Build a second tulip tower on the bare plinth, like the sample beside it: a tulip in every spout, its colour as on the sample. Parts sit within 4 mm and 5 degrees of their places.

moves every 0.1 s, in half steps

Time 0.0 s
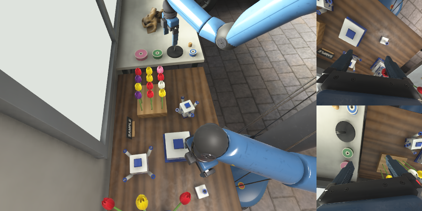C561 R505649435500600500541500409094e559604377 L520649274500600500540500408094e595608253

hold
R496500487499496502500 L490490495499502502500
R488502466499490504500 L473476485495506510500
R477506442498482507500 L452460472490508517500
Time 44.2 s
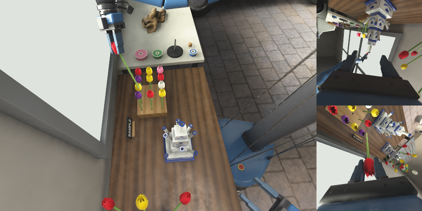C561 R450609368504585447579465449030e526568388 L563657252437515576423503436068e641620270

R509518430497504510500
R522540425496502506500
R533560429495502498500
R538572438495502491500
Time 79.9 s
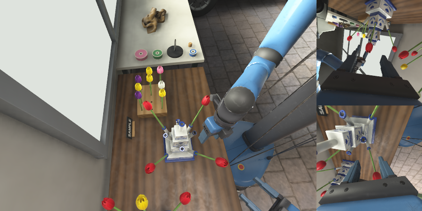C561 R534653296482597484593522529054e596618361 L563657252437515576423503436068e641620270

R458490591486514492497
R456490592488514492500
R455490593488514492500
R454490591487514494497
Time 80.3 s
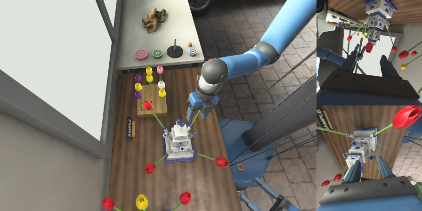C561 R524651316486596475597518517048e597619369 L563657252437515576423503436068e641620270

R451496583487512494500
R444502571488512492500
R438508567488514492500
R435514570486514491500
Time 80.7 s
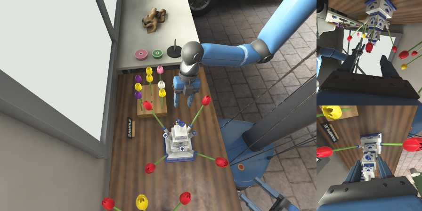C561 R512652333490594467599513506048e593619371 L563657252437515576423503436068e641620270

R435516575486514491500
R436516578486516492497
R438518578486516492500
R441520574486514492500
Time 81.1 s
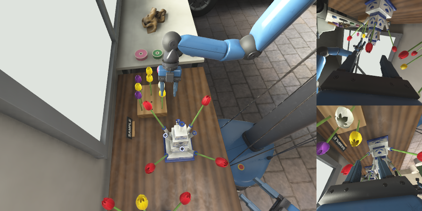C561 R497656349492590457600506494048e582617375 L563657252437515576423503436068e641620270

R450520564489512494500
R464520546493508494500
R480516525497506497500
R493506509
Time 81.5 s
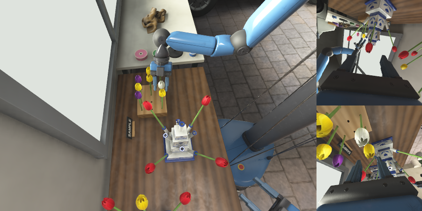C561 R490660358493588452599502488045e574614378 L563657252437515576423503436068e641620270

hold
R502498499
hold
hold
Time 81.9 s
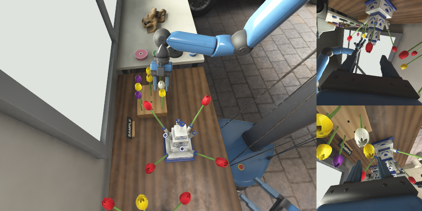C561 R490660358492588453599502488045e574614378 L563657252437515576423503436068e641620270

R503522501501500502500
R504544500501500504497
R506550500
R504546499501500502500
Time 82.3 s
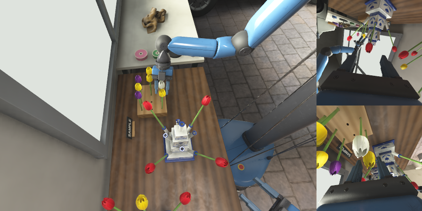C561 R491668358491588453599504488042e576615378 L563657252437515576423503436068e641620270

R502538499501500502497
R501528502
R501514502500500500497
R500504500
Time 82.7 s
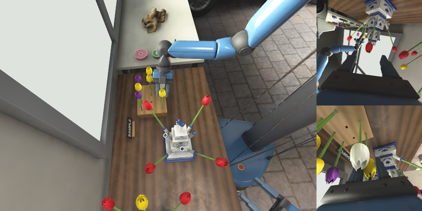C561 R491674358491588453599504488037e576615378 L563657252437515576423503436068e641620270

R500500500500500500497
hold
R500498500500500500497
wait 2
R500500500500500500497
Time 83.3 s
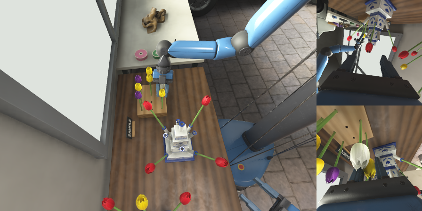C561 R491674358491588453599504488033e576615378 L563657252437515576423503436068e641620270

hold
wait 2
R502500499500500500497
R502496499
R500478500
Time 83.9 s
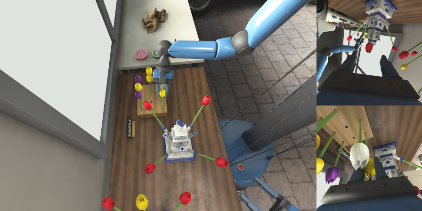C561 R491673358491588453599504488031e576615378 L563657252437515576423503436068e641620270

R501458502
R503440501
R504432499
R509428490493506498500
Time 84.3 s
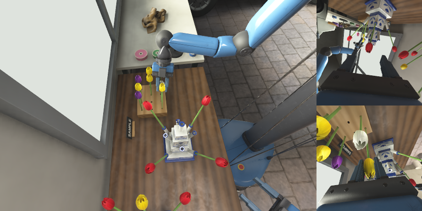C561 R492659358490588453599504487030e577615378 L563657252437515576423503436068e641620270

R516426481487516494500
R522422474482522492500
R525418471477524492500
R527420470477526492500
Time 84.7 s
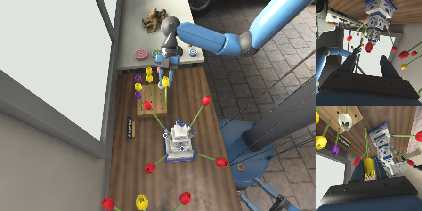C561 R497642352486581443595496470030e581616378 L563657252437515576423503436068e641620270

R527424470477526492500
R528428468477526490500
R526426468477526490500
R526430468477526492500
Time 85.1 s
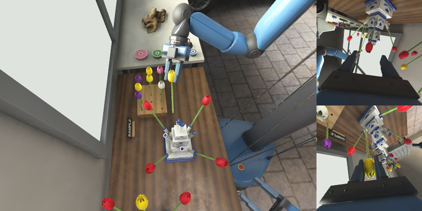C561 R503626345479572434587483453030e586618377 L563657252437515576423503436068e641620270

R524440469479524491500
R520462473484518493500
R512480480490512495500
hold
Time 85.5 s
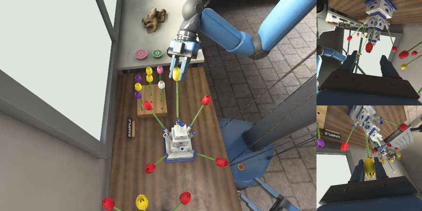C561 R507619340473567430579474445030e591619377 L563657252437515576423503436068e641620270

R499498498
R498500501498500501500
R500500500
hold
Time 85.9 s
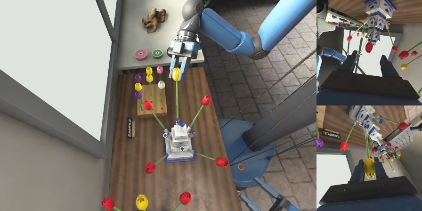C561 R506619340473566430579474445030e592619377 L563657252437515576423503436068e641620270

hold
hold
R501506497
R502514493
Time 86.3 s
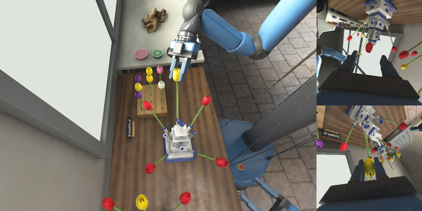C561 R507620340473566430580474445030e592619376 L563657252437515576423503436068e641620270

R501520491
R501522491
R502528489
R502534484
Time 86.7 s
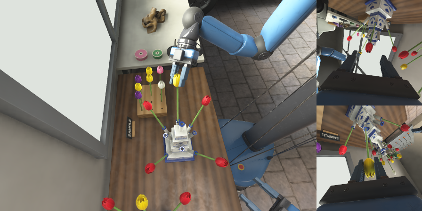C561 R507625337473566430580474445030e595619376 L563657252437515576423503436068e641620270

R502540482
R502544482
R501540487497500499500
R501534491496500500500
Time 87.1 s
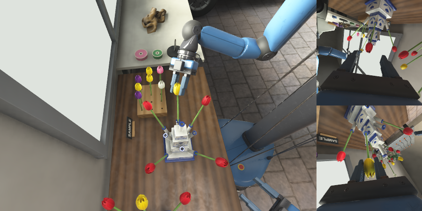C561 R507634334474565429579473446030e599620375 L563657252437515576423503436068e641620270

R500520496
hold
hold
R500500500500500500524
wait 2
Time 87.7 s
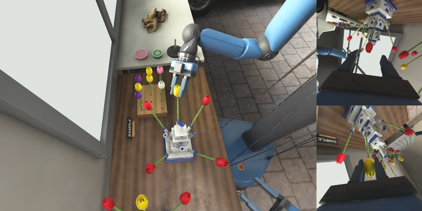C561 R507636334474564428580472446030e600620375 L563657252437515576423503436068e641620270

hold
hold
hold
hold
hold
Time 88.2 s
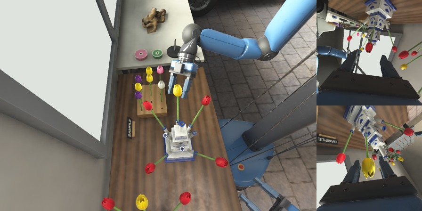C561 R507636334474564428580472446054e600620375 L563657252437515576423503436068e641620270

R500488506
R499468515
R496444527
R494428539500498500500
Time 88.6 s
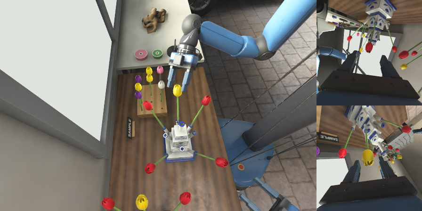C561 R507627338473564428580473446054e597620376 L563657252437515576423503436068e641620270

R489428549503496503500
R479440557506496504500
R471466563508492505500
R463496564512490508500
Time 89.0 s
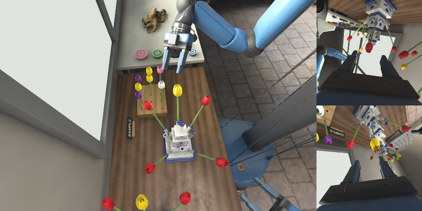C561 R501617351474567430583479449054e586618379 L563657252437515576423503436068e641620270

R454524565515488511497
R451546566518488512500
R451560566520486512500
R451566566521484509500
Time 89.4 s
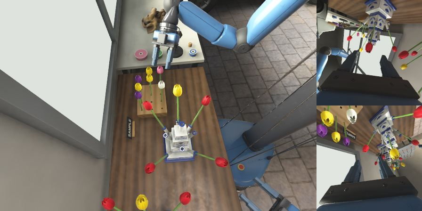C561 R490628365476573437590492456051e578615383 L563657252437515576423503436068e641620270

R456566569524482506497
R460566574526480501500
R462566575527478498497
R462566575527478498500
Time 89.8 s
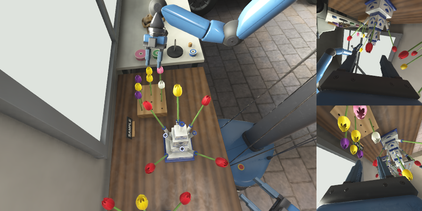C561 R481642381485584448596499471045e567610388 L563657252437515576423503436068e641620270

R464568572527478498500
R464570568525478499500
R470564557522482500500
R480554542517488500500
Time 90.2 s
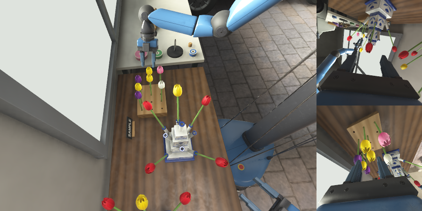C561 R474657395492591460599502486045e555602393 L563657252437515576423503436068e641620270

R488538524511492500500
R495516508
hold
hold
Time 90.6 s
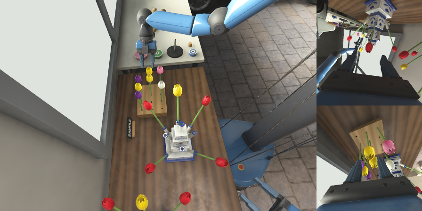C561 R473660397493593463599502489045e553599393 L563657252437515576423503436068e641620270

hold
R503522501501502502500
R503542501501502504497
R503550501
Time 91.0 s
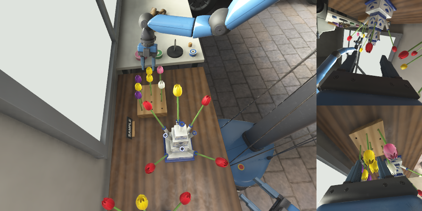C561 R473666397492593464599504488045e553600393 L563657252437515576423503436068e641620270

R502546499
R502536499
R500526500502500499497
hold
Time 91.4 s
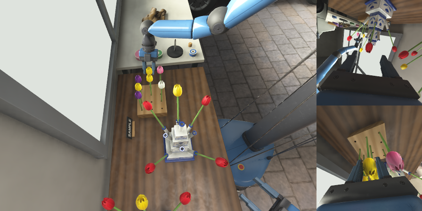C561 R474674397492593464599504488039e552599394 L563657252437515576423503436068e641620270

R500504500501500502497
hold
R502500499500500500497
hold
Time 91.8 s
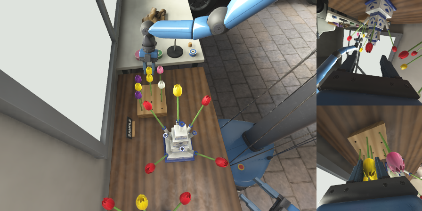C561 R474674397491593464599504488035e552599394 L563657252437515576423503436068e641620270

hold
R501498502500500500497
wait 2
R500500500500500500497
hold
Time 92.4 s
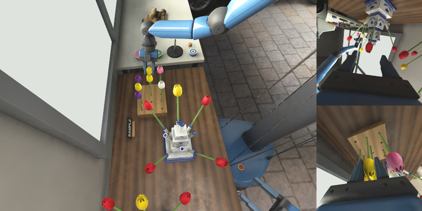C561 R474674397491593464599504488032e552599394 L563657252437515576423503436068e641620270

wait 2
R502498499500500500497
R502496499
R500480500
R500458500
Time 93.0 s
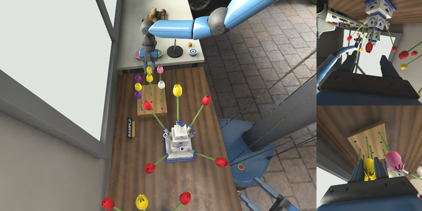C561 R474672397491593464599505488030e553600393 L563657252437515576423503436068e641620270

R502442499
R500434500
R491436499503500501500
R477438496506502504500
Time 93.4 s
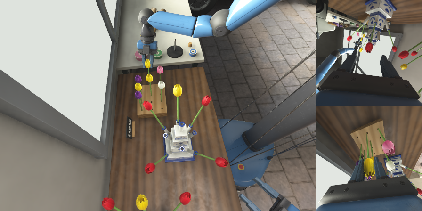C561 R473659397491593465599505488030e554601393 L563657252437515576423503436068e641620270

R460432490510504509500
R444422483513506510500
R438418473511506513500
R438422462511506513500
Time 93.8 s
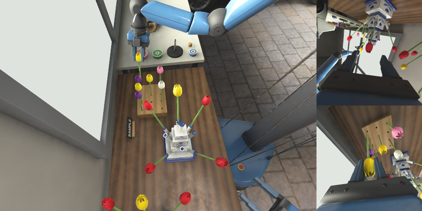C561 R462642393482595474598514485030e549598390 L563657252437515576423503436068e641620270

R440432446508508510500
R445442431503508507500
R457454418499508503500
R470466406497508497500
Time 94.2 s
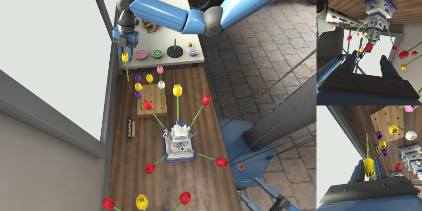C561 R450629378476594478596520479030e542592383 L563657252437515576423503436068e641620270

R482474398495508493500
R494480395494508490500
R506482395492510486500
R515484395493510483500
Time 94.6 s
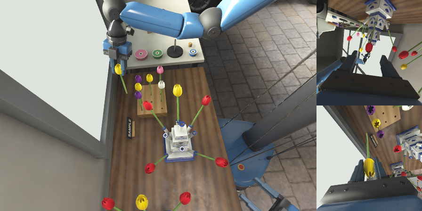C561 R449625355482595475595511472030e537587373 L563657252437515576423503436068e641620270

R524484396495510481500
R531486398496510478500
R536486398497510475500
R540486399496510474500
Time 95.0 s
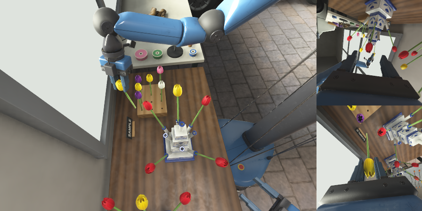C561 R455622333496596474593494464030e535582362 L563657252437515576423503436068e641620270

R543486400496510474500
R546488403497510471500
R547490407497510471500
R544490414497510475500
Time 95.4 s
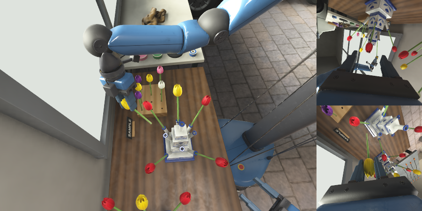C561 R465619311514595472587474457030e533575351 L563657252437515576423503436068e641620270

R537498436499506481500
R529504459499504487500
R514504482
R505500496499500496500
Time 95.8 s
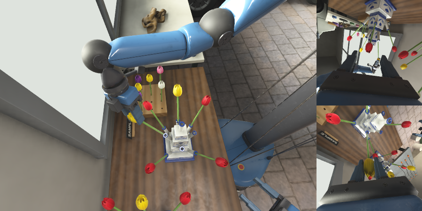C561 R472619301522593471582466454030e533572347 L563657252437515576423503436068e641620270

hold
hold
hold
hold
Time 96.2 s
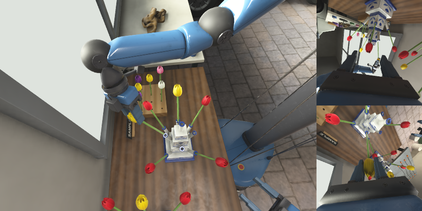C561 R472619301524593470582465455030e532572347 L563657252437515576423503436068e641620270

R504506499
R507514497
R510520498
R511522500
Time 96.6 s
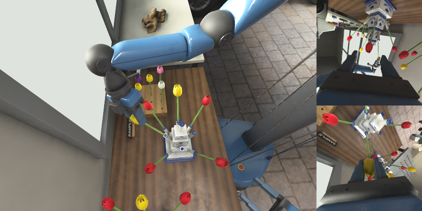C561 R473623300524593471582465455030e533574347 L563657252437515576423503436068e641620270

R513528501
R515534501
R518540502
R518542502
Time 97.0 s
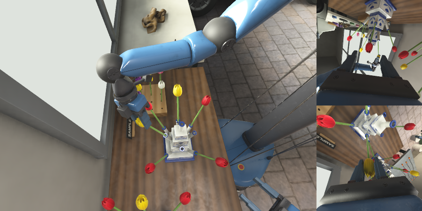C561 R477631301524593471582465455030e537579347 L563657252437515576423503436068e641620270

R515542501499500498500
R511534500500500496500
R504518500
R500504500
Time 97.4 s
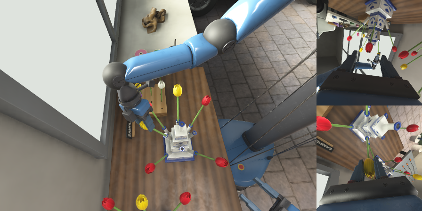C561 R478637301525592471581463455030e538581347 L563657252437515576423503436068e641620270

hold
hold
R500500500500500500524
R500500500
hold
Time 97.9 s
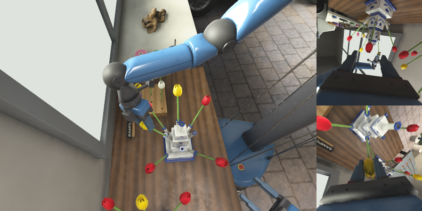C561 R478637301525592471581463455030e538580347 L563657252437515576423503436068e641620270

hold
hold
hold
hold
hold
